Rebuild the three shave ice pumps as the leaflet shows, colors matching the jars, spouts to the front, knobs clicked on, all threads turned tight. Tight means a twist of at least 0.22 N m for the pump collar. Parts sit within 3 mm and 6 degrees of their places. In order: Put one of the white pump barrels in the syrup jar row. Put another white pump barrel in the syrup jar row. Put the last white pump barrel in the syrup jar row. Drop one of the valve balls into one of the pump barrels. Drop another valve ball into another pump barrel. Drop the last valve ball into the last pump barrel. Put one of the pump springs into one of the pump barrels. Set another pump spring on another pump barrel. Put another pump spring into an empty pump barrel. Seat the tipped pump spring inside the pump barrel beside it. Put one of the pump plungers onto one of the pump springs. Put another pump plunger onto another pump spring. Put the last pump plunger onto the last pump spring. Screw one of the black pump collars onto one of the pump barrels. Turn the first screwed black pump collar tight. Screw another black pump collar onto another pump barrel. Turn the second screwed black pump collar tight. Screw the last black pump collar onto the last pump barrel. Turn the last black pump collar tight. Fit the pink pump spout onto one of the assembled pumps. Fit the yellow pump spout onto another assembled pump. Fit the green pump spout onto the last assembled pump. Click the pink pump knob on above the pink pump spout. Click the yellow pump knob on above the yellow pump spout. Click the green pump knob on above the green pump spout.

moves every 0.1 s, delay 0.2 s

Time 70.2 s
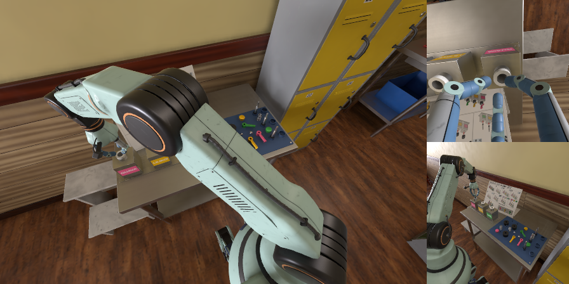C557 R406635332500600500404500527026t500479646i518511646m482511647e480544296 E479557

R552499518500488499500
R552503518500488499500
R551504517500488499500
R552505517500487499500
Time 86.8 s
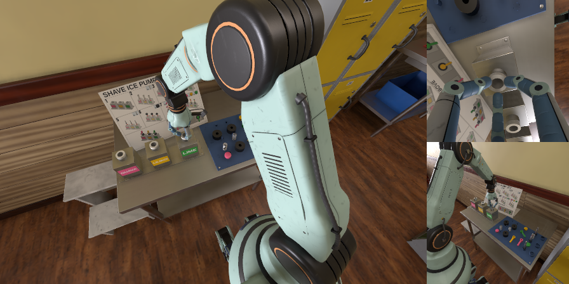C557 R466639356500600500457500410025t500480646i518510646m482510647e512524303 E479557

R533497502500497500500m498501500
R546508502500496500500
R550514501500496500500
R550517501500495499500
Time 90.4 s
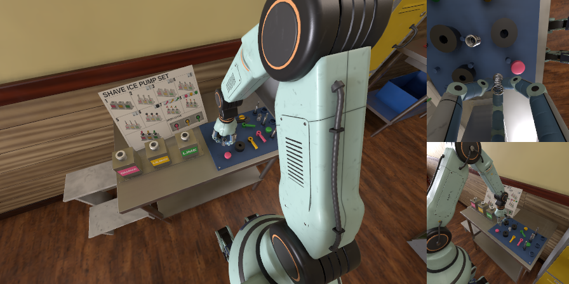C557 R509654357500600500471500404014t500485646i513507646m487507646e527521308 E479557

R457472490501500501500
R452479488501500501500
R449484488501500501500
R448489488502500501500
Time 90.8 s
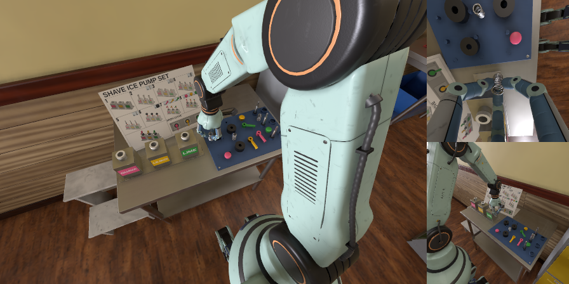C557 R494638353500600502471502404014t500485646i513508646m487507646e526515297 E479557

R447492487
R448493487501500502500
R448493487502500502500
R447492487
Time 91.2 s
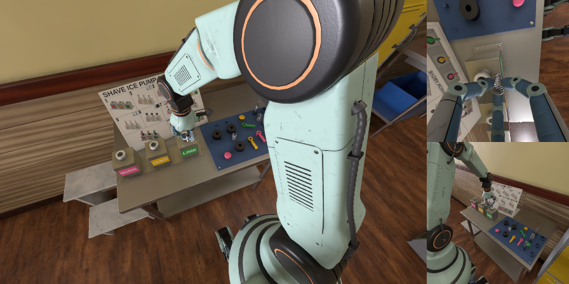C557 R469631347499600505471505404014t500485646i513508646m487507646e519515294 E479557

R447493487501500501500
R447493488502500502500
R448493487502500502500
R448494487
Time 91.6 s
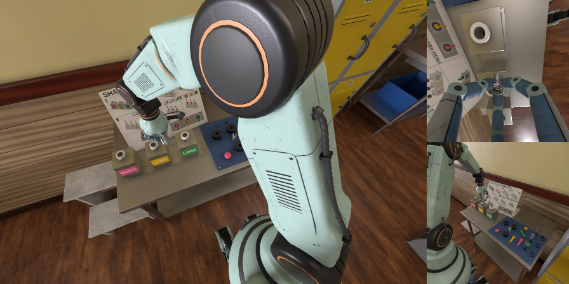C557 R445628341498600508471507405014t500485646i513508646m487507646e509519293 E479557

R448495487502500501500
R447497487
R447499487502500502500
R455503489
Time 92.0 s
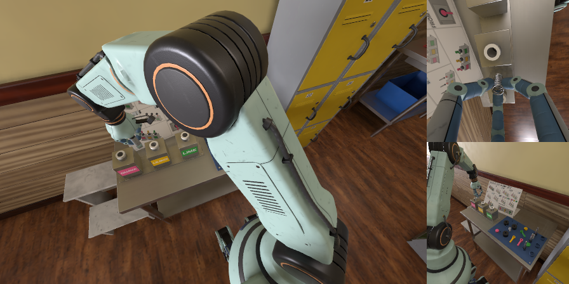C557 R422626335497599511471509405014t500485646i513508646m487507646e497526292 E479557

R467510492501500501500m521487486
R480512496
R491508498
R499504500
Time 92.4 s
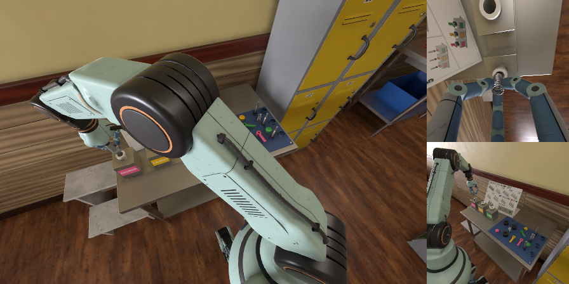C557 R405628331496599512470511405014t500485646i513508646m487507646e484536291 E479557

hold
hold
hold
R500501500
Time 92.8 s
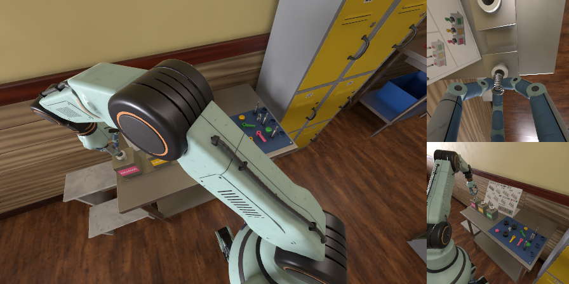C557 R404630331495599513470511405014t500485646i513508646m487507646e482538291 E479557

R500503500
R500505500
R500506501
R500506501
R500506500
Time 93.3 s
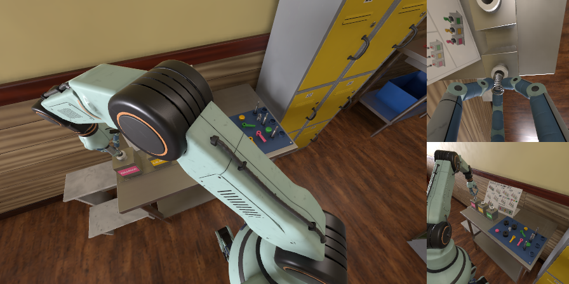C557 R404631331495599513470511405014t500485646i513508646m487507646e482538291 E479557

R500505499
R500503499
R501501498
hold
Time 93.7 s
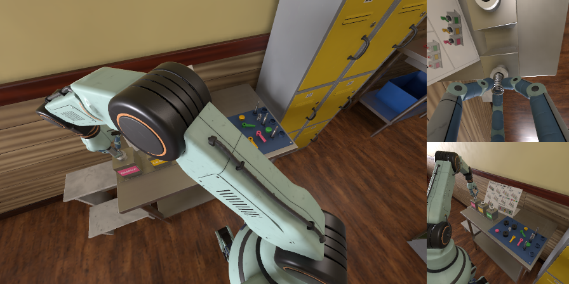C557 R404634331495599513470511405014t500485646i513508646m487507646e482539292 E479557

R500500499498500500500
R499502502495500498500
R499504504494500497500
R498505504493500497500
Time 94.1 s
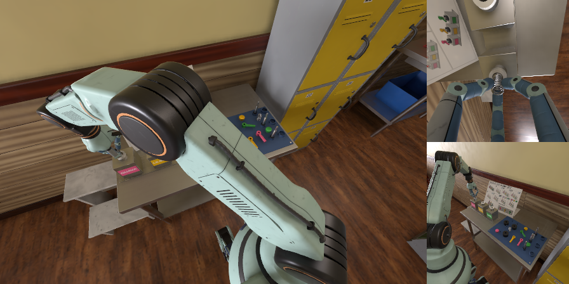C557 R404634330496599510470509405014t500485646i513508646m487507646e482539292 E479557

R498505503493500498500
R499505503495500499500
R500505501
R500505500
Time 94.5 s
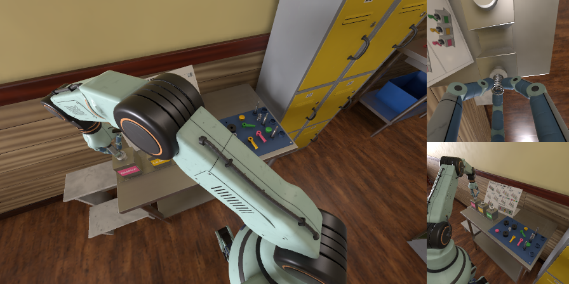C557 R403636331500600500471500404014t500485646i513508646m487507646e479546295 E479557

R500505500
R500505500t500511495i486493493m513492493
R500504500t500502499i498499499m502499499
R500502500t500498500i501501500m499501500
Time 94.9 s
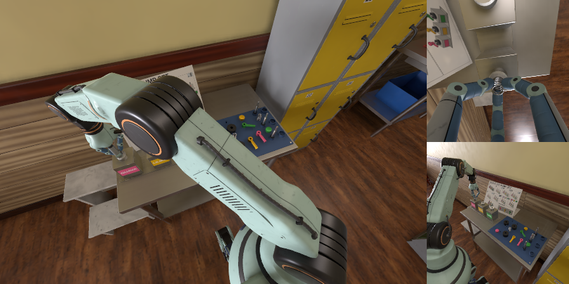C557 R403638332500600500471500404014t500485646i513508646m487507646e478547296 E479557

Rt500496500i503502500m497502500
Rt500492500i506503500m493504500
Rt500492500i508504500m492505500
Rt500495500i506503500m494503500
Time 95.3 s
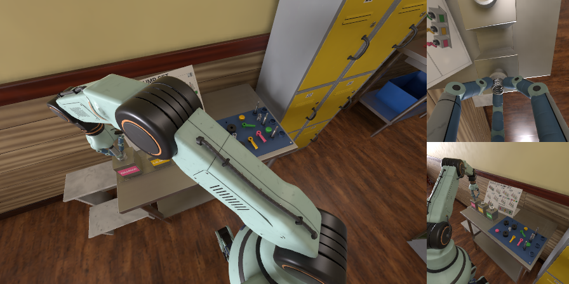C557 R403639332500600500471500404020t500481646i516509646m485509646e478548296 E479557

hold
hold
Rt500500501
R501495500
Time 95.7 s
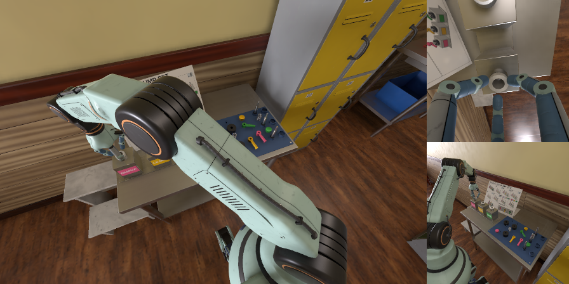C557 R403639332500600500471500404034t500475646i522513646m478512646e478548296 E479557

R503485501
R514480505500502500500
R532483510500506500500
R545489515500509500500
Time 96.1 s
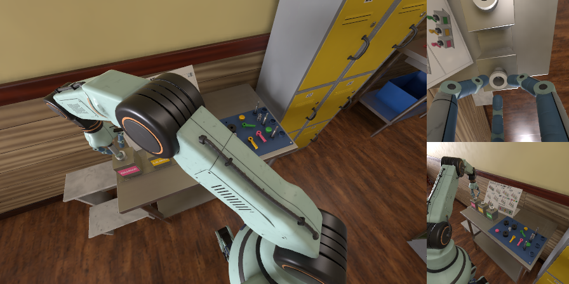C557 R405635332500600500470500405035t500475647i522513646m478512646e479546296 E479557

R550496516500510499500
R551500517500510499500
R551502517500510500500
R552504517500510500500
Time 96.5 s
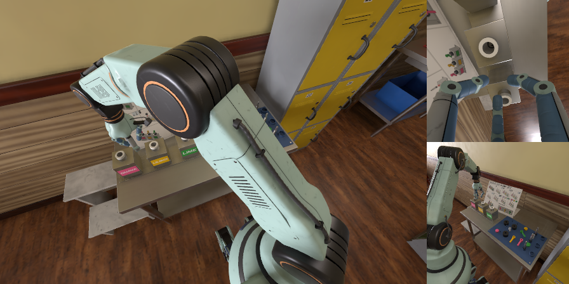C557 R421631338500600500460500409035t500475647i522513646m478512646e490534297 E479557

R552505517500510499500
R550504517500510499500
R550504517500510499500
R551505517500509499500
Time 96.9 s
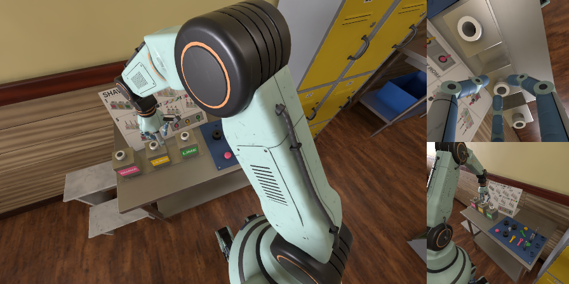C557 R444633345499600500446500416035t500475647i522513646m478512646e503525299 E479557

R551505517500509499500
R551505517500510499500
R551505517500510500500
R550505517500510500500
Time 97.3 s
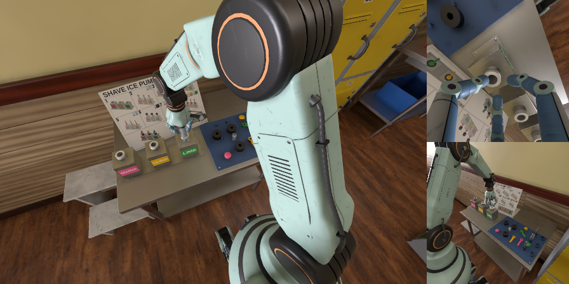C557 R469635354500600500433500426035t500475647i522513646m478512646e514521300 E479557

R550504517500510499500
R551505517500510499500
R551507516500510499500
R550509517501510499500
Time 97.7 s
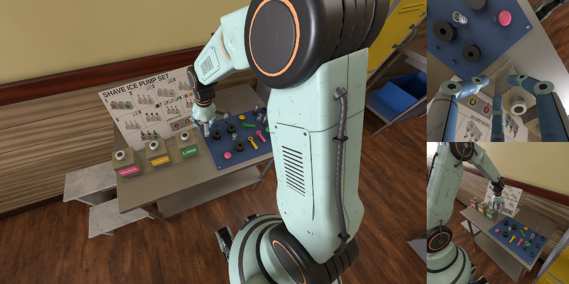C557 R488637361499600500423499436035t500475647i522513646m478512646e523519302 E479557

R549512516501509499500
R546518515500509499500
R540524514500508499500
R529526510500505500500
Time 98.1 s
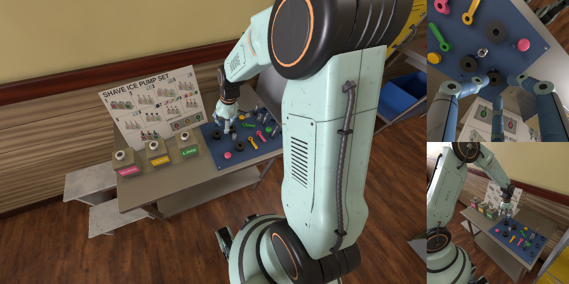C557 R513642369500600500414500449035t500475647i522513646m478512646e530519306 E479557

R515524505500503500500
R505517502501501499500
R500507500
hold
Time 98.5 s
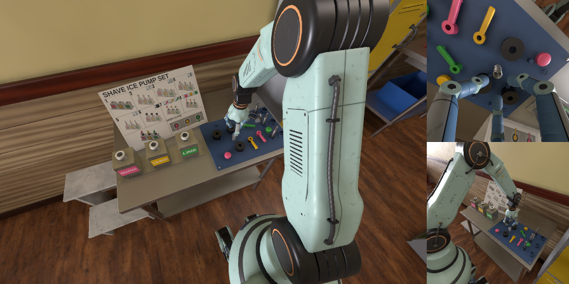C557 R524653372499600499410499456035t500475647i522513646m478512646e534525314 E479557

hold
R500500500
R500505500
R500513500
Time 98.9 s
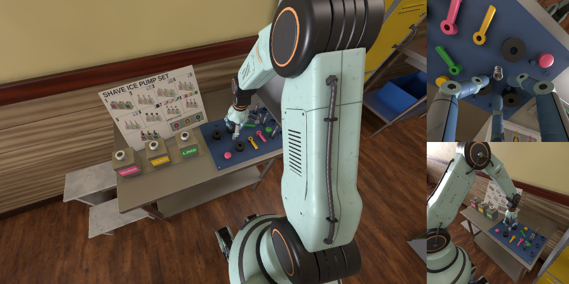C557 R524654372500600500410500455035t500475647i522513646m478512646e533525315 E479557

R500519501
R500522501
R500519500t500506500i497498501m504498501
R500512499
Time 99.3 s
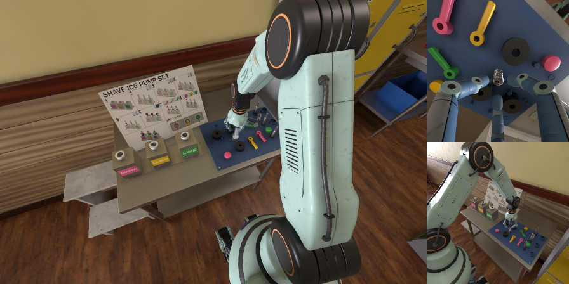C557 R524660373500600500410500455035t500475647i522513646m478512646e533528318 E479557

R500506500t500506500i496498500m504498500
R500503500t500506500i495497500m506497500
Rt500505500i495497500
Rt500506500i495497500m505497500
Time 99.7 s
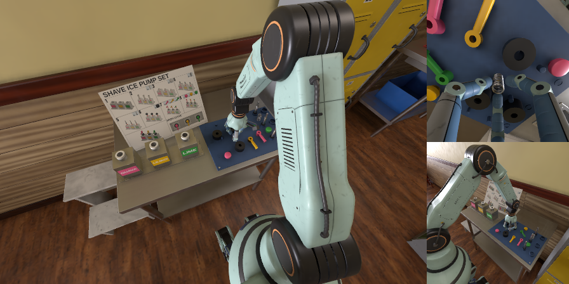C557 R524665373500600500410500455025t500481647i519511647m481510647e532531321 E479557

R500500500t500506500i495497500m505497500
Rt500504498i494497497m506497497
Rt500511494i485492491m516491491
R500496500t500517489i477487484m524486483
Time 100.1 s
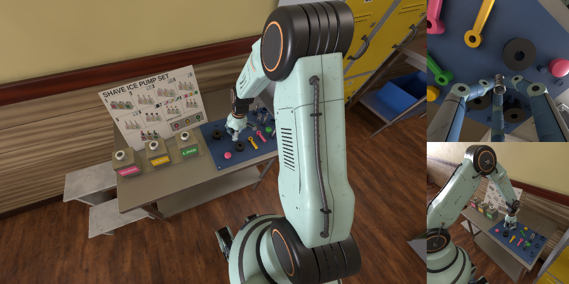C557 R524665372500600500410500455017t500486648i516509648m485509648e532531321 E479557

R500487500t500518489i476487484m525486483
R497476499
R492465497
R483460494
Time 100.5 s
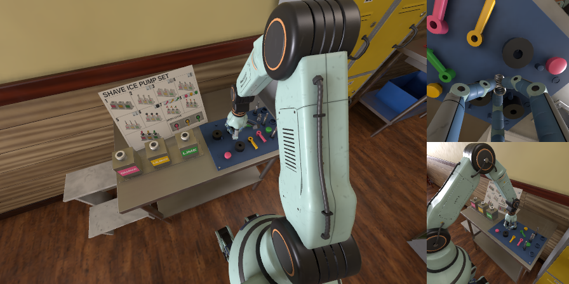C557 R524661372500600500410500455014t500488646i515507646m486508647e532530320 E479557

R474460491501500501500t500516491i476489485
R465465488
R460472486501500501500
R456478486502500501500
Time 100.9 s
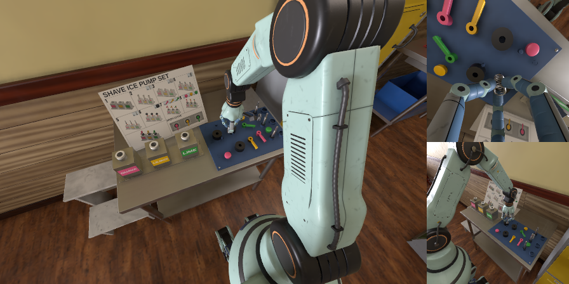C557 R515644369499600502410500455014t500488645i515507646m486508647e532521309 E479557

R454483485502500501500
R452486484502500501500
R453489484i475490485m524486483
R452490485501500502500
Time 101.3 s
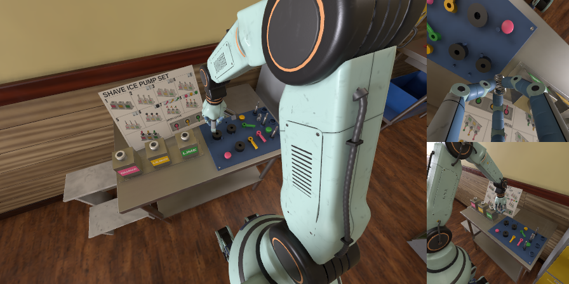C557 R495635363499600505410501455014t500488645i515507646m486508647e527517300 E479557

R452491485502500502500
R452491484502500501500
R452490484502500501500
R452491484502500502500
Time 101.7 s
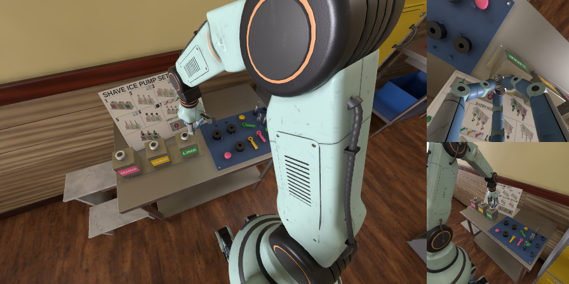C557 R474630356498600508410501456014t500488645i514508646m485508647e521516296 E479557

R452493484502500502500
R452495484t500515491i475491485
R451496484502500501500
R458501487
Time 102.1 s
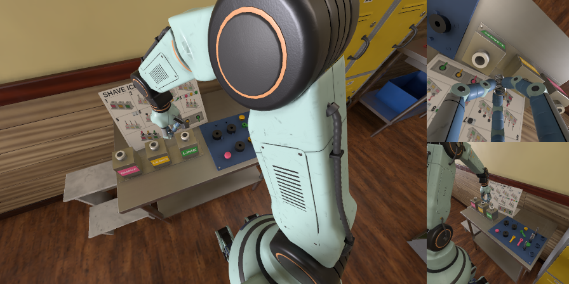C557 R453627349496599511410502456014t500488645i514508646m485508647e513518294 E479557

R470508490501500501500
R482511494t500514492i477489485m527487482
R493508498
R499504500500500501500i479485485m529491481
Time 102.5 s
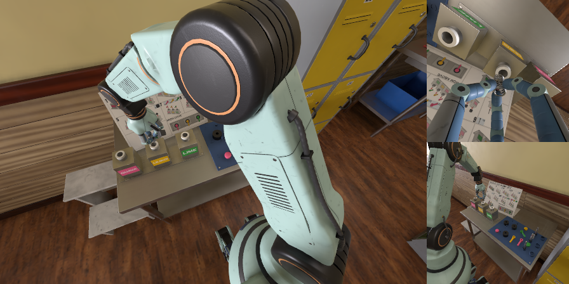C557 R437628343496599513410502456014t500489645i512511646m484506647e504522294 E479557

hold
Ri479484485m529493482
hold
hold
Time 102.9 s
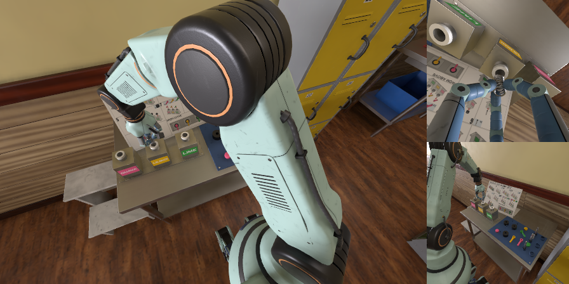C557 R436630343495599513410501456014t500489645i512511646m484505646e502523294 E479557

R501501500
R501503500t499514493i479484485m529493483
R500505500
R500506499
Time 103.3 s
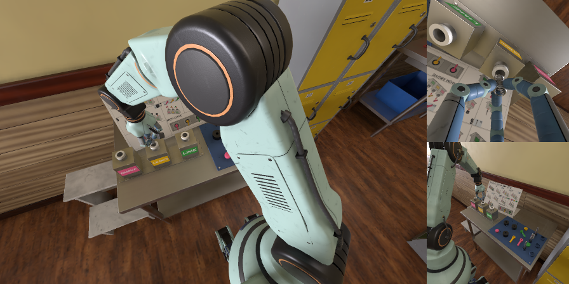C557 R436630343495599513410501456013t500489645i513510646m485506646e502523294 E479557

R501506499t499514492i476487485
R501505500t499514492i473491484m524487483
R500505500i470496484m521483484
R500504499t500511494i468499484m519480484
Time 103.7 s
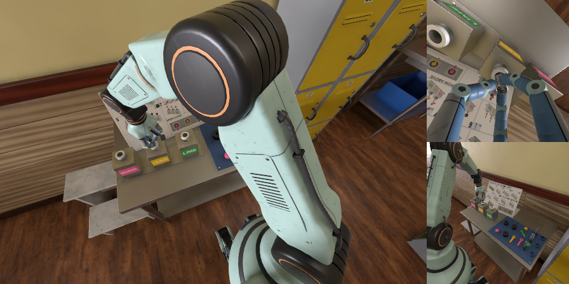C557 R436633343495599513410501456014t500490645i519501646m492514645e501524295 E479557

R500502498i469500484m518479484
R500502498i468501485m517479485
R500502498499500499500
R500504500496500498500i469501484m520480484
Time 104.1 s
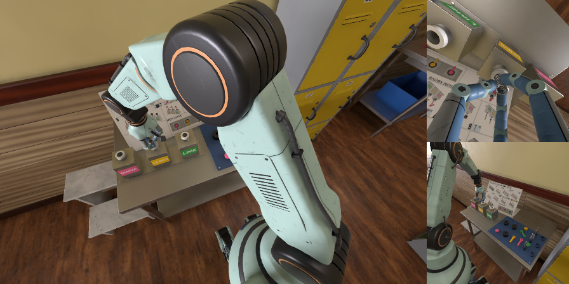C557 R436634343495599513410501456013t500490645i518501646m491513645e501524295 E479557

R499505503494500498500
R499506504493500498500i474494485m527487483
R498506504493500497500i480486487m533496481
R498506504494500498500t500503499i488478489m524509490
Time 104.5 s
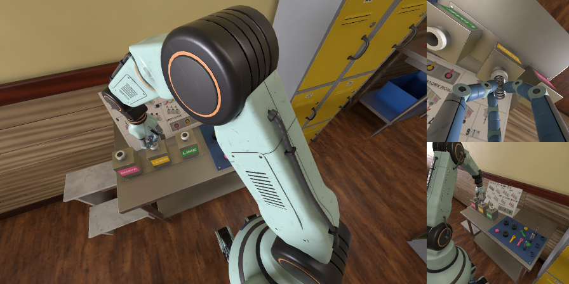C557 R436635343497600507410501456012t500493643i505516643m482496645e500526296 E479557

R499505502t500502500i502489500m514505496
R500505500t500505498i502490500m516503494
R500505499t500495506i515497510m501512506
Rt500491505i514497509m502511505
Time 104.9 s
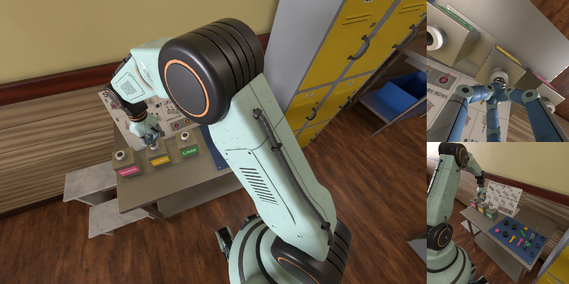C557 R436637344500600500410500456000t500498641i493507636m490493641e498530300 E479557

R499500500i513497509m504511504
Ri511497508m507508502
Ri507499506m508506501
Rm508505500
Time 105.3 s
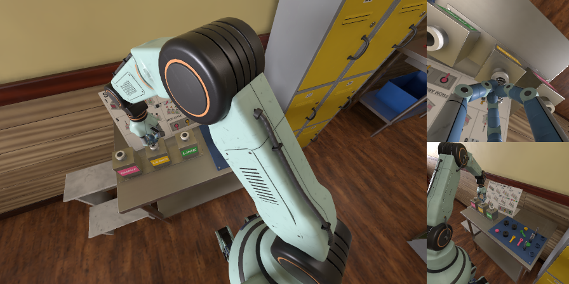C557 R436636344499600500410500456001t500490646i499503641m488497646e497530300 E479557

R499504499t500504498i503500501m509504497
Rt500512494i495495496m518499491
R499506499t500509496i497498498m514501493
R498510498t500504499i502501502m508504498
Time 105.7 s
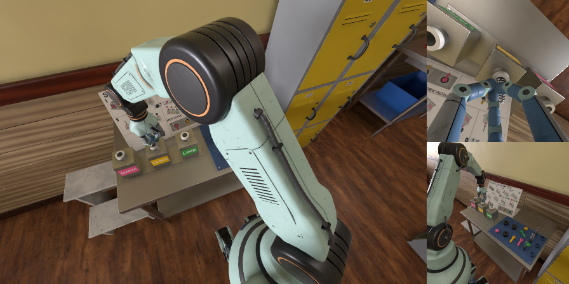C557 R436636344499600500410500456000t500488647i501501643m490497647e497530300 E479557

R497512498t500502499i504502503m504501498
R496512498t500497500i511506505m498505500
R496511498t500490499i519512505m489509500
Rt500488499i522515505m486512500
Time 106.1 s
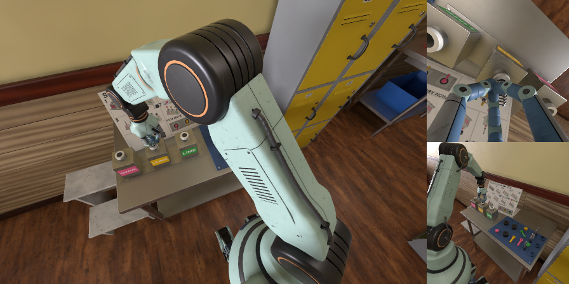C557 R436638344499600500410500456000t500488647i500499641m490497647e496531300 E479557

Ri525518507m486512501
Ri527520510m490511501
Ri526524511m498507500
Ri507509503m502503500
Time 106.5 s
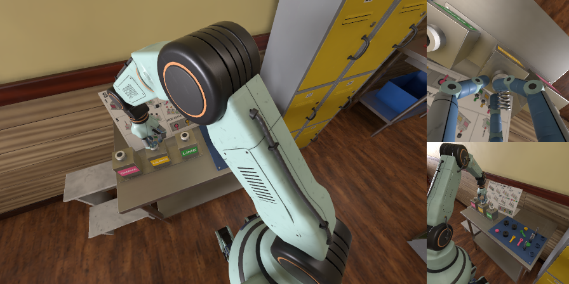C557 R436640344499600500410500456027t500475646i514500641m476508646e496531300 E479557

R500500500i495500500
Rm503499500
R501493500i494497499
R504483502m501500500
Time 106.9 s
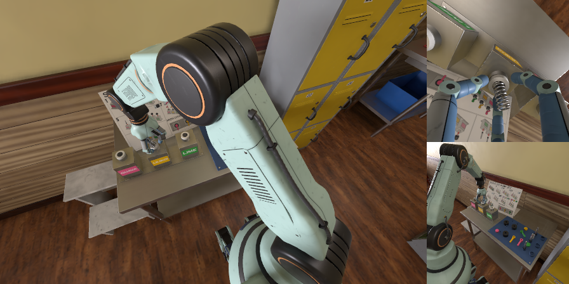C557 R435641343500600500410500456041t500474646i528516647m476513646e496532301 E479557

R517480508
R533485516
R543493521
R547499523500501500500
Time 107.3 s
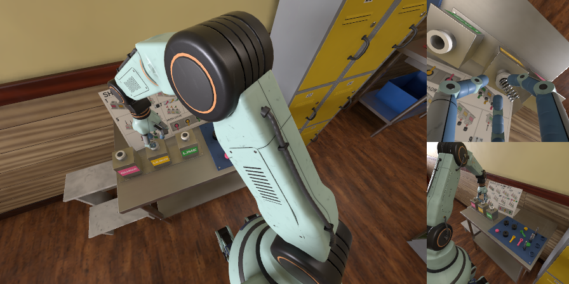C557 R441634346499600500410500456036t500474646i523513647m478513646e500528300 E479557

R547502523
R547504523500501499500
R547506523
R547507523
